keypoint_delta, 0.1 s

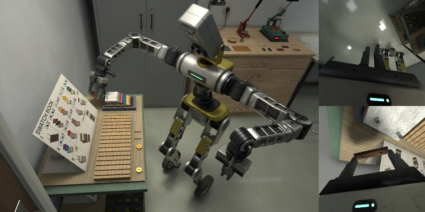R -345 813 1038, -31 90 -31, 72 1 -70, 89. L 294 737 468, 0 100 0, -72 0 70, 14. Base. Camera 915, 3 65 76, 100 -5 0

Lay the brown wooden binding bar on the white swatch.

R541480489504493538432497520 L500500500 B500500500
